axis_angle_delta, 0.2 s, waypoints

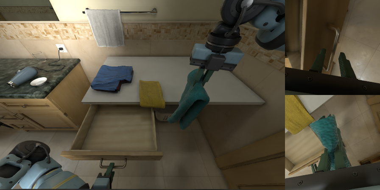R 480 -201 1043, 0 0 -100, -33 -94 0, 10. L 270 142 703, 74 1 -67, -67 0 -74, 33. Base. Head 0 46. Camera 212 0 1258, 70 0 -72, 0 -100 0

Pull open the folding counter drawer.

right position: 0.0 0.0 0.0; rotation: 0.28 0.28 0.92 0.6; gripper: 0.6
left position: -0.1 -0.1 0.1; rotation: -0.53 -0.01 0.85 0.1
base: 0.1 0.0 0.0
